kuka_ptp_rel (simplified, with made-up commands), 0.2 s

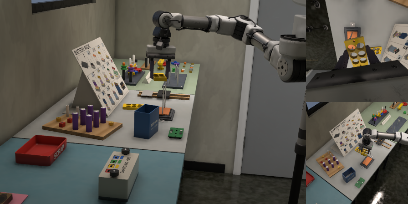R joints 72 104 -84 97 -75 93 -73, 719 -195 173, 1 0 -100, 99 15 1, 50. Torso joints 589. Base. Camera 729 1499 548, 1 -96 -28, -100 -2 4

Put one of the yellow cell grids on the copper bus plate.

PTP_REL {A1 2.71, A2 0.95, A3 0.36, A4 2.26, A5 1.20, A6 -0.16, A7 8.59}
GRIP(40.7)
